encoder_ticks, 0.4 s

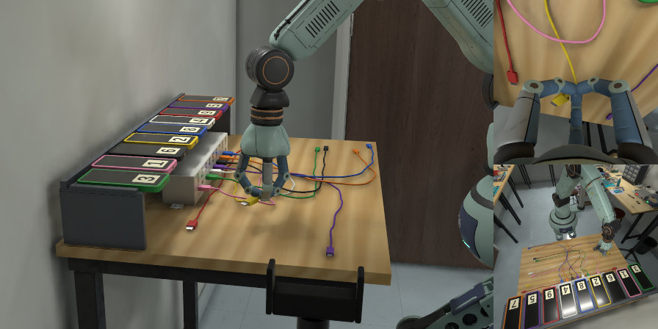R joints -23 28 97 -4 43 -140, 461 212 49, 3 4 -100, -97 26 -2, 0, tips 0 -7 132, 7 4 132, -5 4 133. Torso joints 198. Base. Camera 321 1302 474, 15 -94 -31, -99 -16 1
1784,2368,3149,2003,2541,460,0,0,-7,132,7,4,132,-5,4,133,198,0,0,2048

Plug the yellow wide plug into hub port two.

1830,2310,3228,1986,2515,613,12,0,10,119,-14,-8,112,15,-9,111,198,0,0,2048
